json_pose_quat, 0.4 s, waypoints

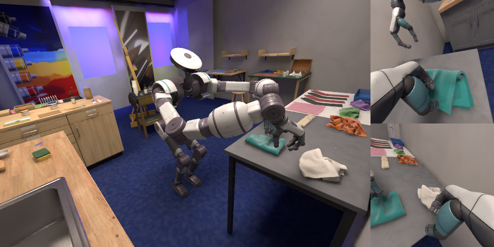R 933 -99 955, -22 15 -96, 75 66 -7, 37, tips 21 29 153, 29 87 155, 6 86 154. L 747 135 886, -5 8 -100, -63 77 10, 30, tips 22 -34 153, 30 -84 154, 6 -84 154. Base. Camera 1176 -867 1407, -72 57 -41, 65 76 -8
{"right": {"position": [0.933, -0.099, 0.955], "rotation": [0.133, -0.413, -0.901, -0.022], "gripper": 0.037, "thumb": [0.021, 0.029, 0.153], "index": [0.029, 0.087, 0.155], "middle": [0.006, 0.086, 0.154]}, "left": {"position": [0.747, 0.135, 0.886], "rotation": [0.010, 0.334, -0.941, -0.048], "gripper": 0.030, "thumb": [0.022, -0.034, 0.153], "index": [0.030, -0.084, 0.154], "middle": [0.006, -0.084, 0.154]}, "base": [0.000, 0.000, 0.000]}

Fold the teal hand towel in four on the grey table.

{"right": {"position": [0.933, -0.098, 0.955], "rotation": [0.130, -0.409, -0.903, -0.020], "thumb": [0.021, 0.030, 0.153]}, "left": {"position": [0.744, 0.143, 0.874], "rotation": [0.007, 0.464, -0.886, -0.028], "gripper": 0.017, "thumb": [0.022, -0.039, 0.152], "index": [0.030, -0.078, 0.153], "middle": [0.006, -0.081, 0.154]}, "base": [0.000, -0.001, 0.000]}
